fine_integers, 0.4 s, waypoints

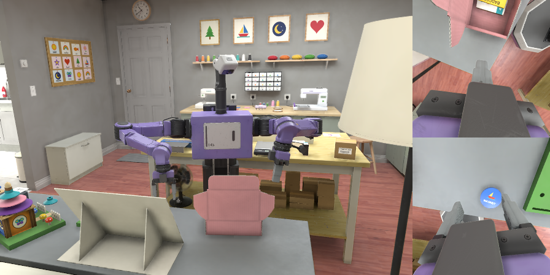R 433 -284 864, 19 2 -98, 9 -100 -1, 76. L 568 191 999, 3 -16 -99, -100 1 -3, 0. Base. Camera 1699 -87 1465, -97 0 -25, 1 100 -2
43279,-28437,86433,-31084,-1390,-3044,7566,56843,19140,99882,21431,-21634,2088,0,0,0,0

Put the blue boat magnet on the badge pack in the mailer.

42044,-31126,84300,-31126,-1611,-2939,7626,56845,19228,99868,21433,-21589,2122,47,1,0,7
